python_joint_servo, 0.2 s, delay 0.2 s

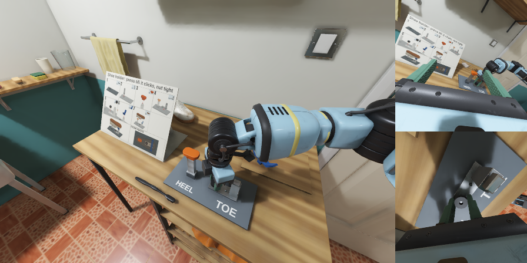R joints 125 27 -103 108 -89 78 159, 464 -88 36, 0 0 -100, -98 -19 0, 28. L joints 26 41 48 139 -79 65 0, 403 338 293, 76 -65 -7, -61 -74 26, 110. Torso joints 357. Base. Camera 216 -7 468, 77 -7 -64, -8 -100 0
right.servo_j([2.185, 0.479, -1.798, 1.882, -1.561, 1.364, 2.777])
right.gripper.move(0.028)
left.servo_j([0.449, 0.723, 0.834, 2.427, -1.385, 1.139, 0.004])
left.gripper.move(0.110)
torso.move(0.357)
base.move(0.000, 0.000, 0.000)

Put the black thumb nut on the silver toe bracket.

right.gripper.move(0.043)
